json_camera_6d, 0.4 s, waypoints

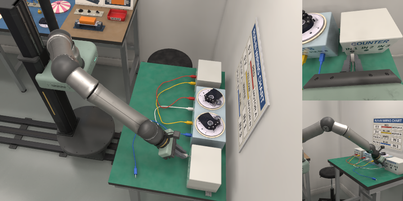R 133 226 1078, 68 53 50, -16 78 -60, 12. Camera 1042, 0 -61 -79
{"arm": {"position": [0.133, 0.226, 1.078], "rotation": [0.713, -0.327, -0.620, -0.164, 0.781, -0.602], "gripper": 0.012}}

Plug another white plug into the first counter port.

{"arm": {"position": [0.148, 0.229, 1.078], "rotation": [0.712, -0.328, -0.621, -0.167, 0.780, -0.603], "gripper": 0.000}}
